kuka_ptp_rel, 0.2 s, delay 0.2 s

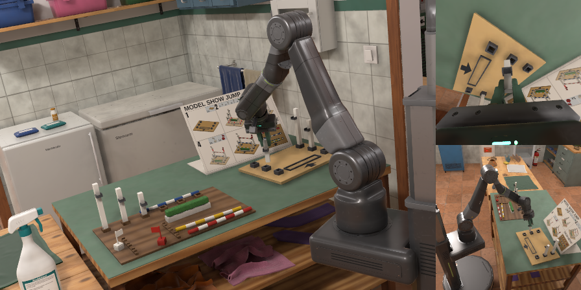R joints 13 35 93 -31 40 75, 552 -251 132, 17 -38 -91, 91 41 0, 15. Torso joints 470. Base. Camera -603 1297 763, 64 -71 -30, -77 -62 -16

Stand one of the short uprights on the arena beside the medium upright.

PTP_REL {A1 4.53, A2 0.92, A3 -1.98, A4 -0.33, A5 2.08, A6 1.89}
GRIP(0.0)
